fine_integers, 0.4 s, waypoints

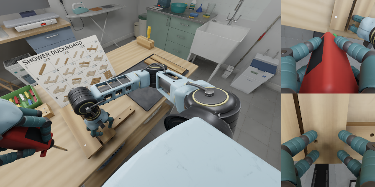R 357 -56 74, 0 1 -100, 0 -100 -1, 31, tips 19 -24 131, 19 23 131, -19 23 131, -19 -23 131. L 330 76 299, 0 0 -100, 20 -98 0, 16, tips 21 16 129, 19 -17 130, -19 -16 129, -19 18 130. Base. Head -46 52. Camera 107 -54 554, 43 -44 -78, -71 -70 0
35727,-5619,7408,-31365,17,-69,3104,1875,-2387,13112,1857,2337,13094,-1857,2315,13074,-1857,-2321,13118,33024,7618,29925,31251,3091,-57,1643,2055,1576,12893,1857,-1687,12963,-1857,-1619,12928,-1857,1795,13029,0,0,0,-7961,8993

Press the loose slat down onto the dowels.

35599,-5660,6030,-31365,18,-51,3170,1874,-2430,13120,1857,2422,13114,-1857,2400,13093,-1857,-2412,13137,32999,7613,30027,31251,3090,-45,163,1809,-1459,11078,1857,2702,9849,-1857,2866,8740,-1857,-2618,10018,-2,8,2,-7959,8993
